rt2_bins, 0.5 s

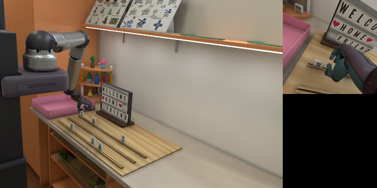R 482 396 74, 11 23 -97, 99 -9 9, 6, tips 17 32 106, 18 62 108, 7 44 74, -10 41 66, -21 39 59. Base. Camera -298 -1041 696, 64 71 -28, 75 -65 8

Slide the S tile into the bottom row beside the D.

0 128 133 113 128 128 128 238 128 128 128 128 128 128 128 128 128 128 128 128 128 128 128 128 128 128
